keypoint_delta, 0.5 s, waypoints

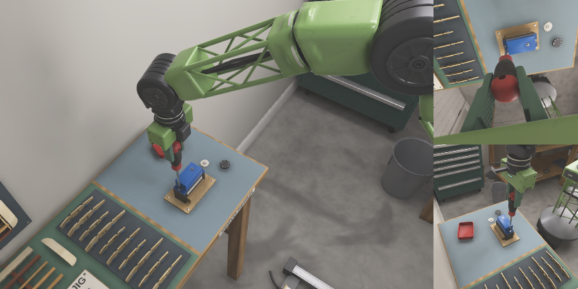R -110 797 594, 0 100 0, 54 0 84, 31. Base. Camera 1886, -1 79 62, 100 1 0

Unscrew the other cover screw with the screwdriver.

R499500498508500540493500462 B500500500
